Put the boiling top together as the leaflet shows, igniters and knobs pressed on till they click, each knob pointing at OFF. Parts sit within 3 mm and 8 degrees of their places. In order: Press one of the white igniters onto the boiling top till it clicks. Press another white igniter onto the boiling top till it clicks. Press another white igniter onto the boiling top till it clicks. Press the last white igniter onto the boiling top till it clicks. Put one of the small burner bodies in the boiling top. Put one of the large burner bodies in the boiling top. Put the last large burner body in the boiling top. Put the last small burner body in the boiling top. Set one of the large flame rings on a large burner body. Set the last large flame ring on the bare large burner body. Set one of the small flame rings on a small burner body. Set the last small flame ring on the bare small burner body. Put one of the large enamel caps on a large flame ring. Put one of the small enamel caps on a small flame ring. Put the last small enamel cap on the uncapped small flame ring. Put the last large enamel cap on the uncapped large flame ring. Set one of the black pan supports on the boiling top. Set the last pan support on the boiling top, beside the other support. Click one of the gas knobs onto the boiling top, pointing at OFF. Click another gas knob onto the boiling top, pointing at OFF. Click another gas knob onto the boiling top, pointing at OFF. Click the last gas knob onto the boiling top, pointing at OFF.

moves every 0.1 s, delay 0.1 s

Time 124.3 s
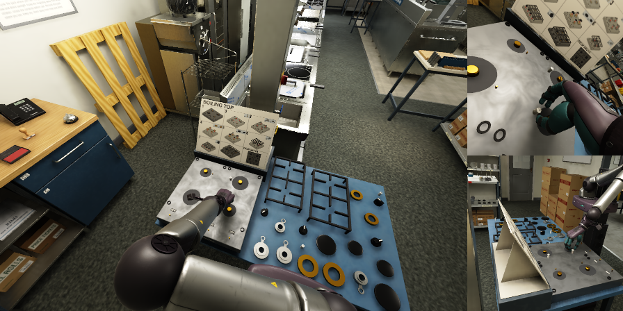C547 R491691346501600500533500594027t516527624i525568625m506568625r490541560l478540554e474572264

R568492506500508500500r500500504l500500503
R570494506500509500500l500500502
R571496506500510500500r500500502
R571497506500510500500
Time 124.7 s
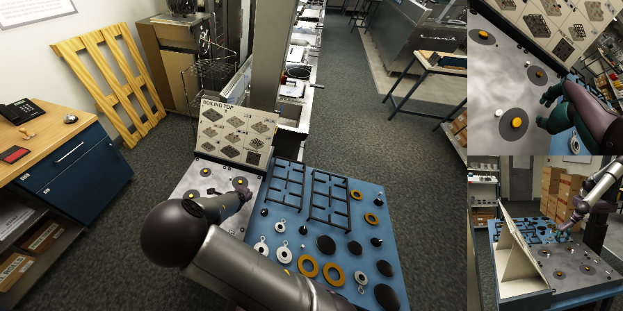C547 R513688349500600500541500591025t516527624i524567626m506567625r490541564l478540559e484565278

R571498506500511500500r500499501l501499501
R571498506500511500500r500499501
R571498506500511500500
R571499505500511500500
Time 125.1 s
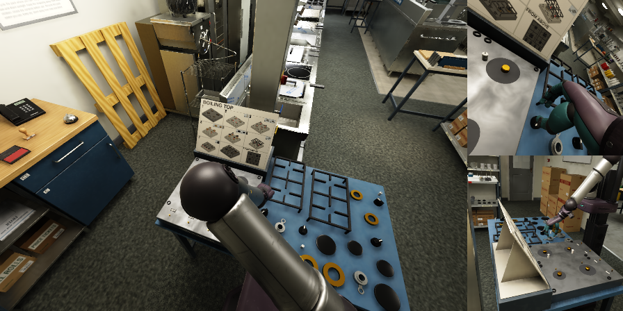C547 R537688351500600500552500585025t516527624i524567626m506567625r490540566l479539560e498561292

R571499505500511500500
R570499505500511500500
R570498506501510500500
R569499505501509499500
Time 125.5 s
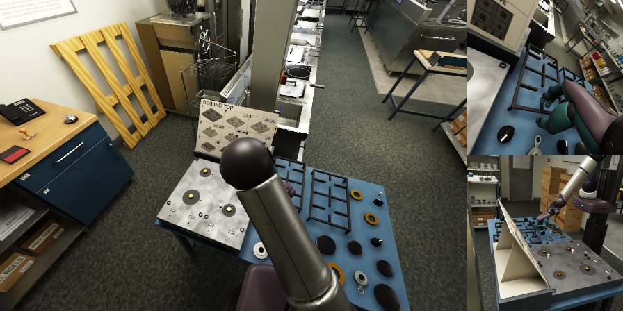C547 R561688353500600499563501578025t516527624i524567626m506567625r490540566l479539560e514559304

R566499505501508499500
R555499503500506500500
R541499503
R524499501
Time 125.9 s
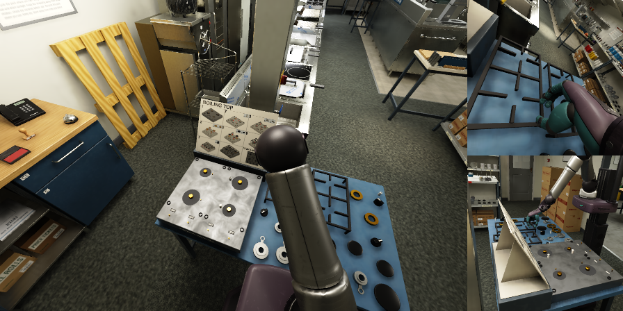C547 R581688356500600500569500572025t516527624i524567626m506567625r490540566l479539560e530559310

R512499500
hold
hold
hold
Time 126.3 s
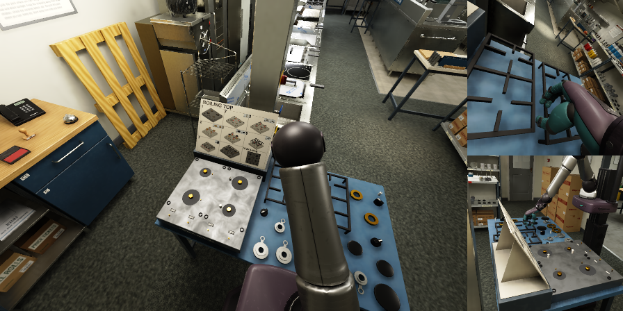C547 R586688356500600500570500572025t516527624i524567626m506567625r490540566l479539560e533559311

hold
hold
R500500498
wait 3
B501499500
B507493501
B517483502
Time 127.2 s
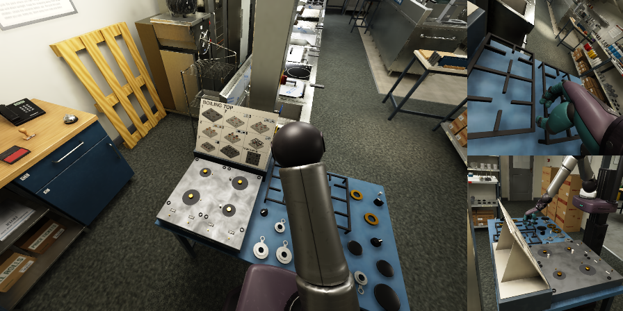C547 R586688356500600500570500572025t516527624i524567626m506567625r490540566l479539560e534559311

B526475503
B528473503
R501500500 B521480503
hold
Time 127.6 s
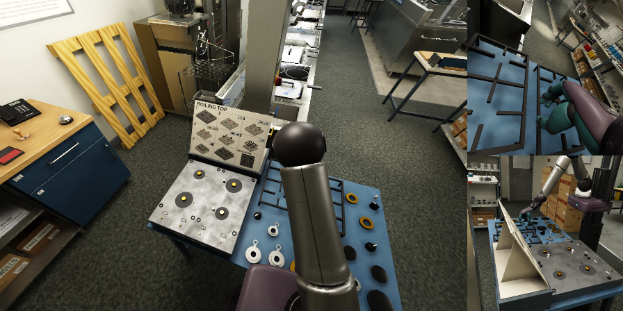C547 R586688356500600500570500572025t516527624i524567626m506567625r490540566l479539560e534559311

hold
hold
hold
hold
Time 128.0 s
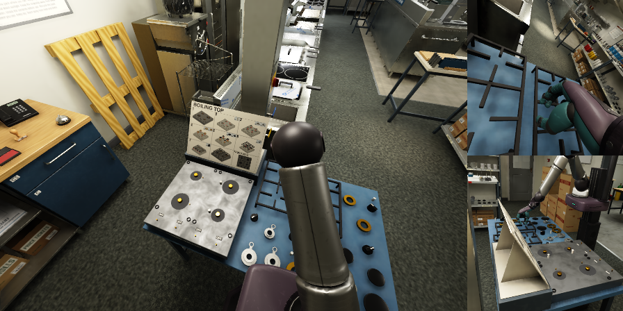C547 R586687356500600500570500572025t516527624i524567626m506567625r490540566l479539560e533559311

hold
hold
hold
hold
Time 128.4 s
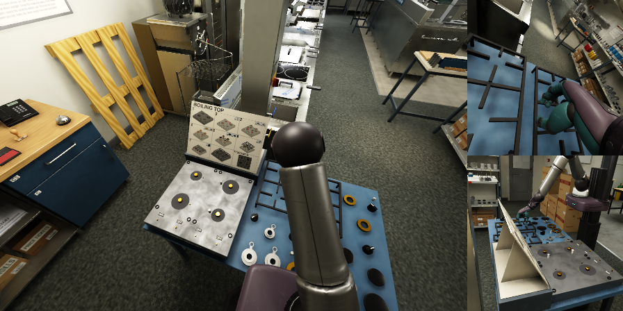C547 R585688356500600500570500572025t516527624i524567626m506567625r490540566l479539560e533559311

hold
R509499500
R520499500
R536499502500502500500
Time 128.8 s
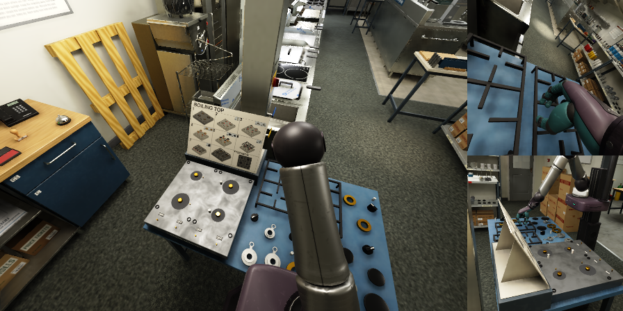C547 R588688356500600500570500572025t516527624i524567626m506567625r490540566l479539560e536559311

R549500503500504500500
R559500504500506500500
R564500504500508500500
R566499504501509500500
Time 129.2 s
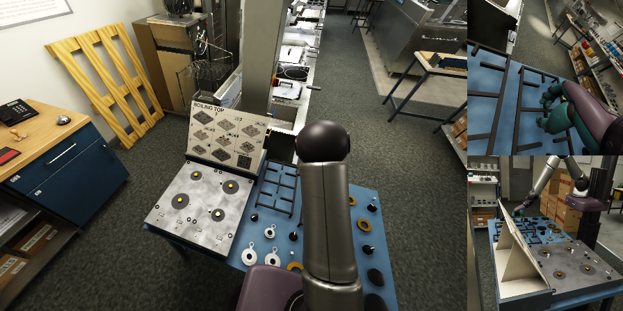C547 R605688358500600499574500567025t516527624i524567626m506567625r490540566l479539560e550560313

R566499504501510500500
R567499504501510500500
R567500504500510500500
R567500504500510500500
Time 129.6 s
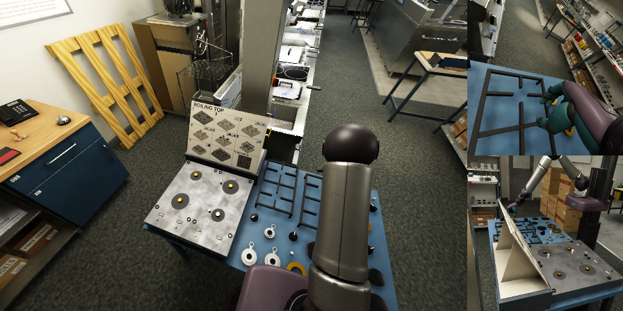C547 R628688360500600500581500558025t516527624i524567626m506567625r490540566l479539560e565564314

R566500504500510500500
R565501504501509500500
R566502504501509500500
R566504504501509499500
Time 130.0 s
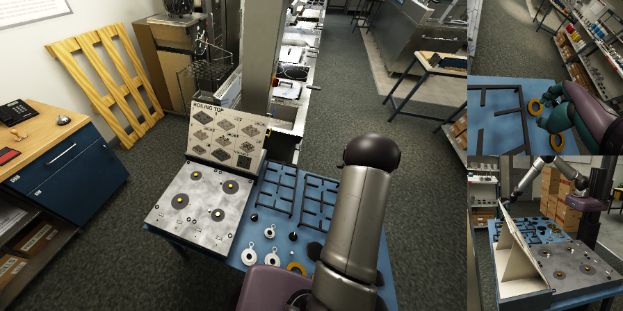C547 R650689362499600500587501549025t516527624i524567626m506567625r490540566l479539560e579570313

R565505504500510499500
R564508504500510499500
R563511504500509500500
R559518504501508500500
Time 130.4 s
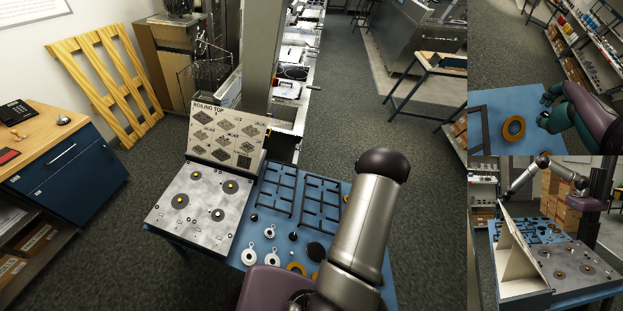C547 R672691364500600499592501539025t516527624i524567626m506567625r490540566l479539560e591583313

R552523503501506500500
R535527502
R519525501
R506517500
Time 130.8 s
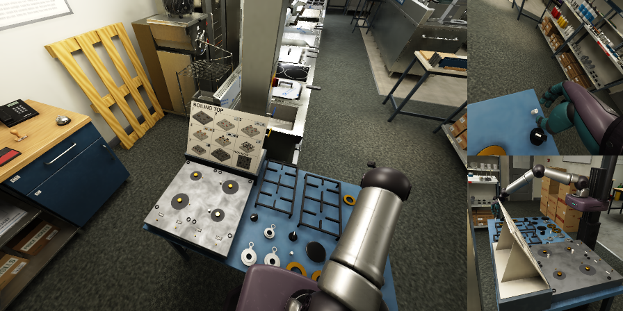C547 R686700365499600500594501534025t516527624i524567626m506567625r490540566l479539560e600599311

hold
R499502499500500499500
hold
hold
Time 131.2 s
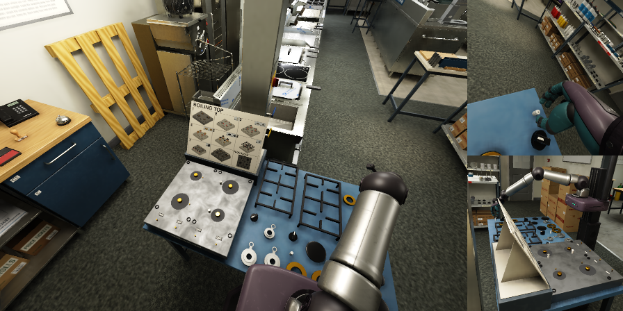C547 R686702365500600500594500534025t516527624i524567626m506567625r490540566l479539560e601601311

hold
hold
hold
R498498499
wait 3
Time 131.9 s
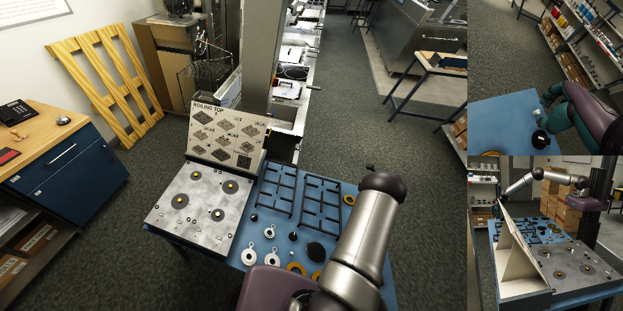C547 R686702365500600500594500534025t516527624i524567626m506567625r490540566l479539560e600601311

hold
R501503499
R502507498
R503514497
R502518498
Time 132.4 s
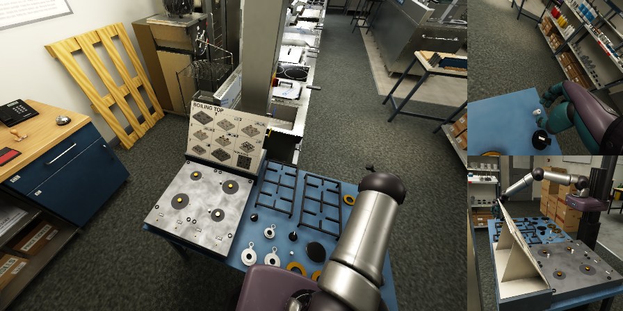C547 R687704365500600500594500534025t516527624i524567626m506567625r490540566l479539560e601603311

R501519498
R500515499
R499509499
hold
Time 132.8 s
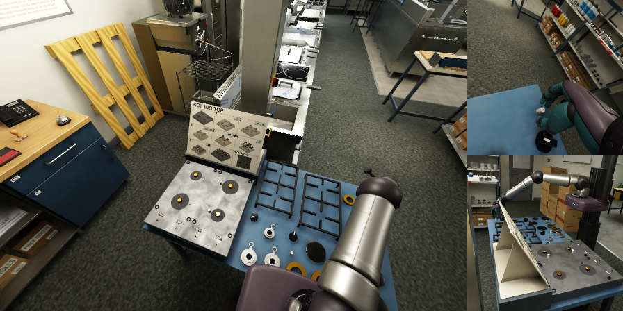C547 R687710365500600500594500534025t516527624i524567626m506567625r490540566l479539560e602608311

hold
hold
Rt499505500i500494500m500496501
hold
Ri500493499m500495500
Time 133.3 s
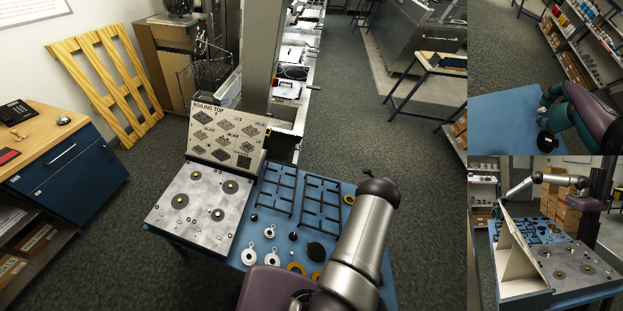C547 R687710365500600500594500534018t515530624i524563626m506564626r490540566l479539560e602608311

Rt500504500i500493500m500494500
Rt500504500i500494500m500494500
Rt500504500i500494500m500495500
Rt500504500i499493500m500494500
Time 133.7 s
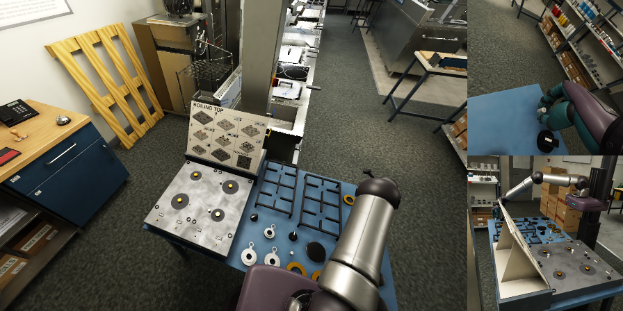C547 R687710365500600500594500534007t515534624i524556626m506558626r490540566l479539560e602608311

Rt500501500m500494500
Rt500503499i499498499m500498499
Rt501509497i499497498m499498497r500500499l500501498
Rt502515495i499497498m499496497r500500497l501500497
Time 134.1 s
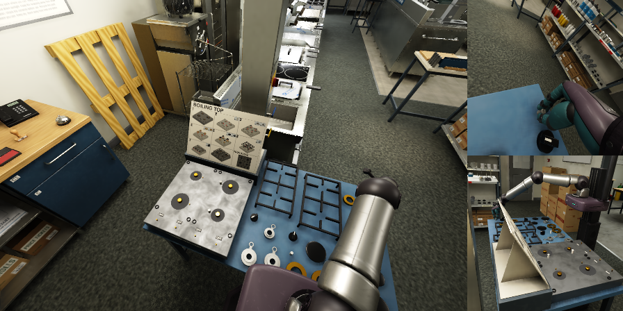C547 R687710365500600500594500534004t514534625i523551626m506555625r490540566l479539559e602608311

Rt502511496i500500498m500497498l501500497
R500497499t502510497i500500499r500500497l501500497
R500490499i499498498m500496498r500500497
R499480499t501507498i499496498l500500498
